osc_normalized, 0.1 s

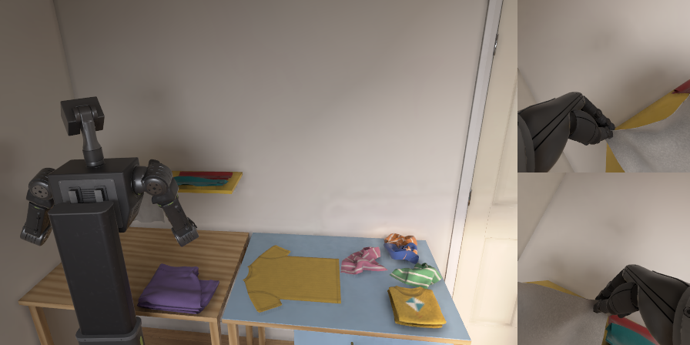R 490 -42 1281, 65 37 -67, 74 -10 66, 0, tips 12 32 106, 16 43 106, 3 44 107, -10 38 102, -23 40 92. L 522 189 1280, 61 -29 -73, -74 10 -66, 0, tips 12 -34 105, 20 -39 104, 4 -39 106, -10 -38 102, -23 -40 92. Base. Camera -1206 -642 1906, 93 4 -36, 3 -100 -5

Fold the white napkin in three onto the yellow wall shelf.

[0.000, 0.000, 0.000, 0.000, 0.000, 0.000, 1.00, 0.000, 0.000, 0.000, 0.000, 0.000, 0.000, 0.000, 0.000, 0.000, 0.000, 0.000, 0.000, 0.000, 0.000, 0.000, 0.000, 0.000, 0.000, 0.000, 0.000, 0.000, 1.00, 0.000, 0.000, 0.000, 0.000, 0.000, 0.000, 0.000, 0.000, 0.000, 0.000, 0.000, 0.000, 0.000, 0.000, 0.000, 0.000, 0.000, 0.000]
